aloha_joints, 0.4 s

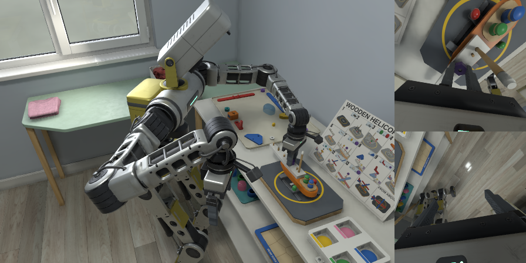R joints 132 82 -103 110 106 -115 30, 331 -400 340, 0 0 -100, 0 -100 0, 110. L joints 86 27 -97 85 87 -80 36, 487 105 108, 0 0 -100, -39 -92 0, 26. Torso joints 395. Base. Camera 476 -904 917, -30 77 -57, 94 34 -4
[1.497, 0.466, -1.700, 1.492, 1.514, -1.404, 0.634, 0.23, 2.296, 1.436, -1.795, 1.919, 1.844, -1.999, 0.532, 1.00, 0.395, 0.000, 0.000, 0.000]

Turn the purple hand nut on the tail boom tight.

[1.509, 0.468, -1.718, 1.492, 1.528, -1.390, -0.235, 0.18, 2.296, 1.435, -1.794, 1.917, 1.845, -2.000, 0.532, 1.00, 0.394, 0.000, 0.000, 0.000]
